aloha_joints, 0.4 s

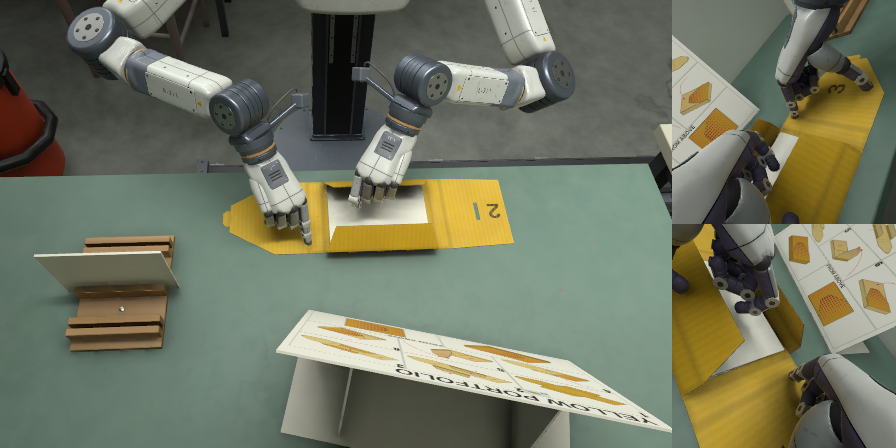R joints 62 46 -65 107 58 -66 25, 567 -140 10, 0 -1 -100, 84 54 0, 76, tips 14 -15 121, 15 108 123, 6 44 74, -10 40 67, -21 39 60. L joints 54 25 -56 111 40 -80 33, 536 4 31, 7 -4 -100, -83 56 -8, 29, tips 16 -17 107, 16 -78 107, 6 -44 74, -10 -40 66, -21 -39 60. Torso joints 566. Camera 1067 -108 832, -50 5 -86, 5 100 3
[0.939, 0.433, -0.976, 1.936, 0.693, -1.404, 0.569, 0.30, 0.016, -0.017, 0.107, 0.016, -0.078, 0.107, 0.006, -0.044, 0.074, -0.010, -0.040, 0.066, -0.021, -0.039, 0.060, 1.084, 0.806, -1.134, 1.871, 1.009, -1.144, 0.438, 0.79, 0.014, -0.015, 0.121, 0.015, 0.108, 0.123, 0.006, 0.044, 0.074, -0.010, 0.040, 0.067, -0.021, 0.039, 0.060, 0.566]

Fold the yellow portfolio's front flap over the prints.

[0.946, 0.417, -0.995, 1.824, 0.779, -1.338, 0.422, 0.30, 0.015, -0.017, 0.107, 0.016, -0.078, 0.107, 0.006, -0.043, 0.075, -0.010, -0.040, 0.066, -0.021, -0.039, 0.060, 1.044, 0.813, -1.146, 1.865, 0.970, -1.097, 0.449, 0.64, 0.019, -0.008, 0.123, 0.015, 0.108, 0.122, 0.006, 0.044, 0.074, -0.010, 0.040, 0.067, -0.021, 0.039, 0.060, 0.565]
